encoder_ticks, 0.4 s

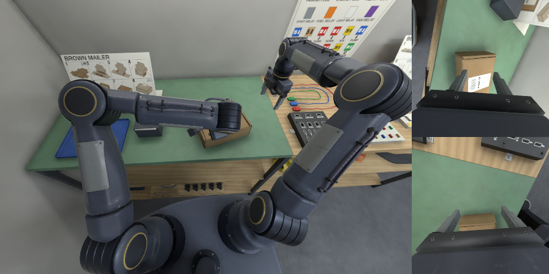R joints 22 30 15 70 -28 78 -106, 524 -386 167, 0 0 -100, -98 -19 0, 97. L joints -15 55 63 101 -86 93 21, 413 -83 174, 56 11 -82, 80 16 57, 60. Torso joints 511. Base. Head -9 56. Camera 43 -13 652, 55 -9 -83, -16 -99 0
2303,2390,2219,2848,1733,2937,847,97,1876,2678,2760,3202,1065,3106,2289,60,511,0,0,2048,1945,2686

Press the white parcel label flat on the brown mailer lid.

2307,2391,2218,2840,1733,2942,838,97,1882,2671,2766,3210,1073,3110,2290,60,510,0,0,2048,1944,2686
